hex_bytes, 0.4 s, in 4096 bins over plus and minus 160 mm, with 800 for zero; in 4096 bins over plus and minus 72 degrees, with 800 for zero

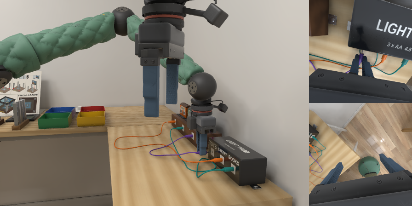R 15 67 402, 0 100 0, -31 0 -95, 110. L 154 282 750, 3 100 1, 21 0 -98, 10. Base. Camera 325, 0 17 99, 100 0 0

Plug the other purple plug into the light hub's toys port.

80080080080080080000085480280F8017F1800FFF800800800
